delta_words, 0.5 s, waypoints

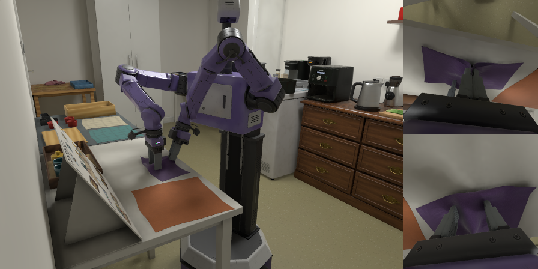R -191 480 1083, 0 100 0, -48 0 88, 56. L -123 465 1121, -33 92 -20, 52 0 -85, 5. Base. Camera 503, 0 31 95, 100 -1 0

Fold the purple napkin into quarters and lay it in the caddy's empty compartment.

R left 1 down 9 L right 0 tipaway 0 open 1 B500500500
